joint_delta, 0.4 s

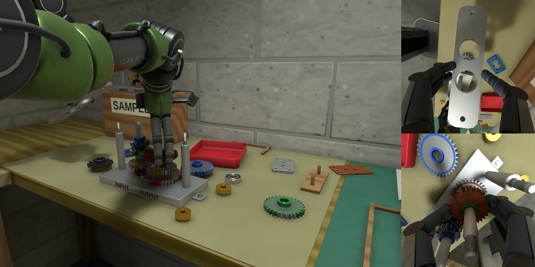R joints -15 -11 107 22 -62 145, 434 -88 85, 0 0 -100, -69 -72 0, 65, tips 0 -40 145, 12 39 146, -12 44 147. L joints -10 -12 126 -11 -77 -161, 433 175 189, -2 -4 -100, 98 17 -3, 47, tips 0 32 145, 12 -30 146, -12 -34 146. Torso joints 792. Base. Camera -14 -484 286, 81 53 -26, 54 -84 -2

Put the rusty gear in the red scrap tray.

R504499518500483503485t500538487i500470493m500462491 L499499502499499501485t500474493i500516495m500527492 B500500500
